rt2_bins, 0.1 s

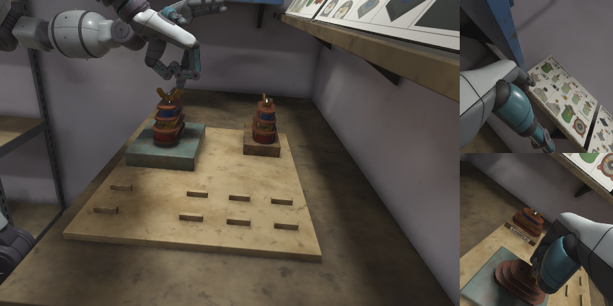R 515 172 168, 8 3 -100, 99 13 8, 0, tips 30 53 100, 26 58 153, 8 54 93. L 534 389 320, 73 -68 8, -62 -71 -34, 119, tips 21 14 152, 30 -130 154, 6 -130 154. Camera 651 -528 350, -1 90 -43, 100 5 7

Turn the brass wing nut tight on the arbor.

0 126 120 128 128 128 128 255 128 128 128 128 128 128 128 128 128 128 128 128 128 128 128 0 128 128 128 128 128 128 128 128 128
